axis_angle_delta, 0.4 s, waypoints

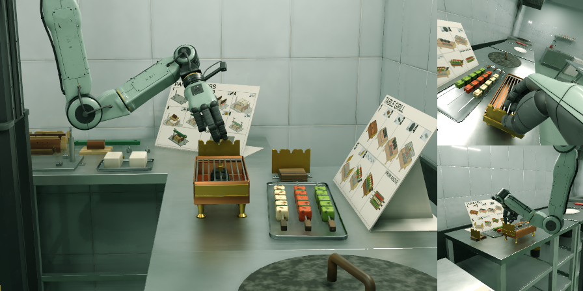R 516 -53 162, 33 -6 -94, -4 -100 5, 18, tips 19 37 149, 31 74 150, 8 75 150, -13 48 80. Base. Camera 422 -1759 529, 5 97 -23, 100 -6 -1

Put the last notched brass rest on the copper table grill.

position: 6.4 3.6 2.8; rotation: 0.53 -0.84 0.14 3.4; gripper: 1.9; thumb: 0.0 -0.1 0.0; index: 0.0 0.0 0.0; middle: 0.0 0.1 0.0; ring: 0.0 0.0 0.0
